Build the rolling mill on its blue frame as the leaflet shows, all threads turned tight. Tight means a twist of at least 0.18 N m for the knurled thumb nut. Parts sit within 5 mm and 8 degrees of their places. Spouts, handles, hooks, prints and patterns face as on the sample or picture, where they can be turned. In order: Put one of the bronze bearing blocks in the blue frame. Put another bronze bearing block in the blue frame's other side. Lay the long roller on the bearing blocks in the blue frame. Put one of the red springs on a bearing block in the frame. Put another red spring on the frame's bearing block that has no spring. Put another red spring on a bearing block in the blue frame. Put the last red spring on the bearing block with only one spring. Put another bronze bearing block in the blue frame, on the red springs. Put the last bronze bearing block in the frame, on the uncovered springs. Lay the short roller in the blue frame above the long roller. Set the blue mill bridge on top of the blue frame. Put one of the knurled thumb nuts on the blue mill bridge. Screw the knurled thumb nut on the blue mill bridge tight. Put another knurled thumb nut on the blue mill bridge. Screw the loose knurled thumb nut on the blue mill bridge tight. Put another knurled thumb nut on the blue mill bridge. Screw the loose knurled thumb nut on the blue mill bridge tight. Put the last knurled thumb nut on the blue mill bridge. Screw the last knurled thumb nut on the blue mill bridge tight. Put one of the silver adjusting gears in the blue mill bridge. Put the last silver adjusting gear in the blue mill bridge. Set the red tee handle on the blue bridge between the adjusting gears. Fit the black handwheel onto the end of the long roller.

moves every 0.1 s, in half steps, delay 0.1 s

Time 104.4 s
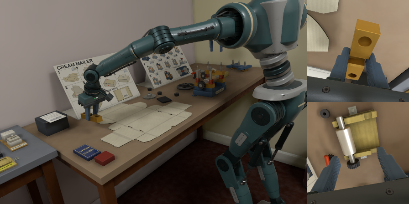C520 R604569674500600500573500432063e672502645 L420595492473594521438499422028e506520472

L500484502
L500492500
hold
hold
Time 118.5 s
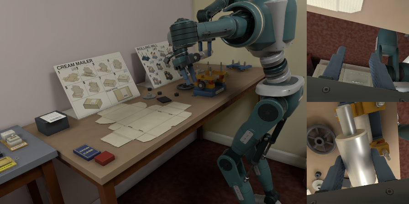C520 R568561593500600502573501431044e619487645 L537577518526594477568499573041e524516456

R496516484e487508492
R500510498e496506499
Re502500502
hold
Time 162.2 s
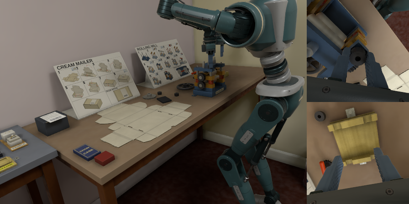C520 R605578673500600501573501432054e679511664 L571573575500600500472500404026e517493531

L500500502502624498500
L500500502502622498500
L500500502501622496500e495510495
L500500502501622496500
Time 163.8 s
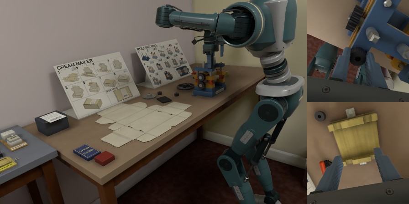C520 R605578673500600501573501432054e679511664 L571574575499600501558499581025e513502530

L502500500498622498500
L502500500498622498500e501508504
L502500500498622498500
L500500500498622498500
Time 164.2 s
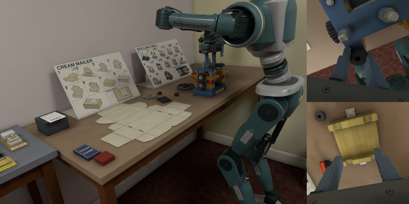C520 R605578673500600501573501432054e679511664 L571574575500600501600500495025e513504530

L500500500498616498500e500502502
L500500500498574498500
L500500500498528498500
hold
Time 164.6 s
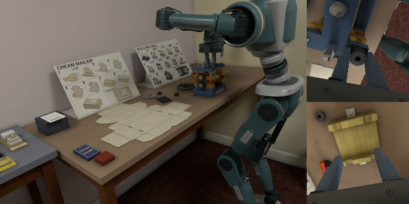C520 R605578673500600501573501432054e679511664 L571574575500600500576501435025e513504530

hold
L500500500498450500510
L500500500498400500508
L500500500498380500500e502494502
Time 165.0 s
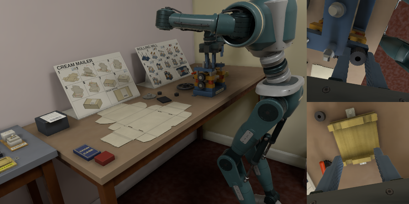C520 R605578673500600501573501432054e679511664 L571574575499600500589501454031e513504530

L500500500498380500500
L500500500498378500500
L500500498498378500500e502492500
L500500498500376500500
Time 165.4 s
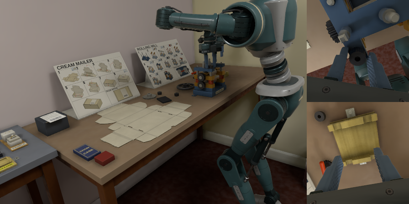C520 R605578673500600501573501432054e679511664 L571574575500600499592500540033e513503530

L500500500500376502500
L500500500498378502500e502490502
L500500500498380500500
L500500500500378500500
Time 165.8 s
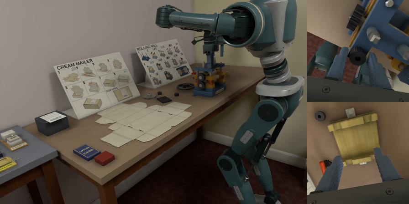C520 R605578673500600501573501432054e679511664 L571574575500600499526501596033e514501530

L498500500500392502467e504488501
L498500500500476502500
L500500500500568500500
L500500502500614498500
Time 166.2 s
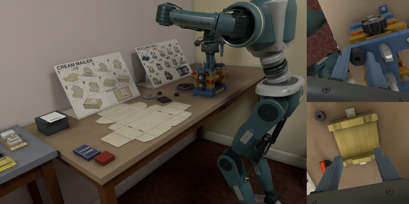C520 R605578673500600501573501432054e679511664 L571574575500600500476500597025e514500530

L502500500502622498500e498508498
L502500500501622496500
L502500500499624496500
L500500500499626496500e500508500
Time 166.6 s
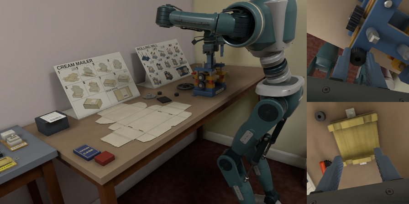C520 R605578673500600501573501432054e679511664 L571574575499600500565501576025e513503530

L500500500500622498500
L500500498500582500500
L500500498500536500500
hold
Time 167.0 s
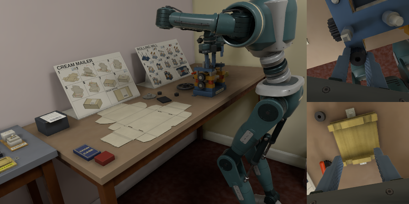C520 R605578673500600501573501432054e679511664 L571574576500600500598500521025e513503530

L500500498500508500500
L500500498500508500510
L500500498500508500508
hold
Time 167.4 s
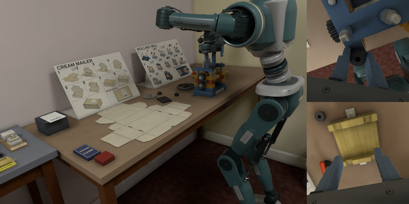C520 R605578673500600501573501432054e679511664 L571574575500600500598500519034e513503530

hold
hold
hold
R499506508500494500487 L500488500
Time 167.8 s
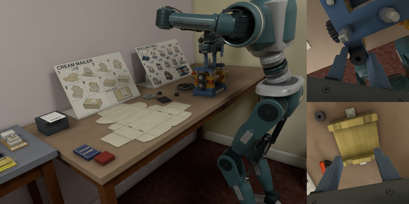C520 R605578673500600501573501432054e679511664 L571574575500600500599500517033e513503530

R497512521500486500500 L500470500
R495522535500476500500 L496446503500498500500
R493528546500468500500 L491430505500492500508
R491532552500466500500 L473440512500476500500
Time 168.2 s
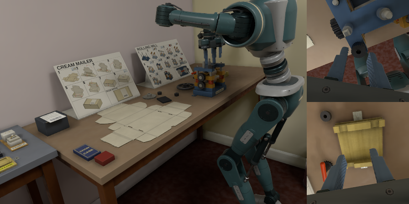C520 R605581678500600501581501442041e678512664 L570565575500600500598500518033e513500529

R491532552500464500500 L454466519498460500500e498480474
R491534552500464500500 L439496525500448500500e494496473
R493532551500464500500 L433514528500444500500e493508477
R494532553500464500500e470510502 L431524528500440500500e491514481
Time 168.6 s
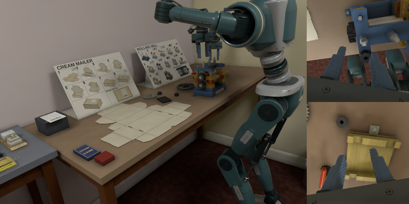C520 R603588689500600500594500465041e672515665 L560560580500600500588500547041e513496523

R491534552500466500500e466512503 L429526529500440500500e494514487
R493542546500468500500e464518501 L431526528500442502500
R495550537500474500500 L431526528500442502500
R498544525500484502500 L431524528500440502500
